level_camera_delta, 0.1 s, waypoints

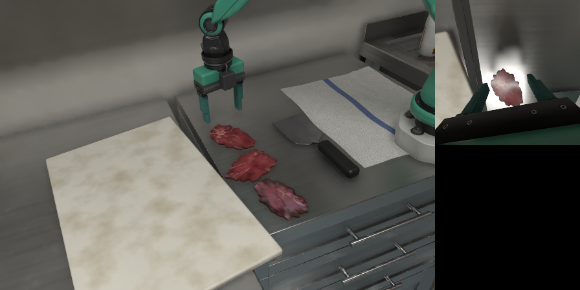R -27 455 747, 0 100 0, 85 0 53, 81. Camera 507, -5 60 80, 100 9 0

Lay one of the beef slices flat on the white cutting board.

R491516497500501501500
